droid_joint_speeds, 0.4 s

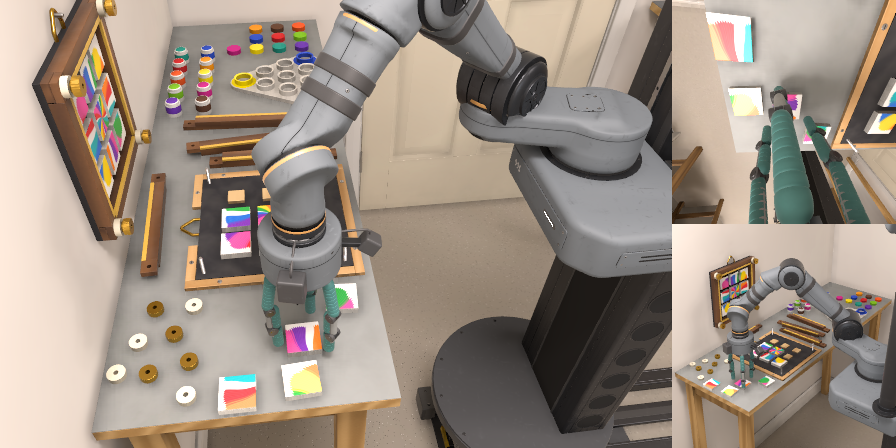R joints 16 -52 39 98 -13 51 -23, 529 187 39, 0 0 -100, 72 -69 0, 67. Torso joints 701. Camera 544 667 700, -9 -72 -69, -99 12 0

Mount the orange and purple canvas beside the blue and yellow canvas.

[0.01, 0.00, 0.06, 0.01, 0.02, -0.07, 0.02, 0.48, 0.000]
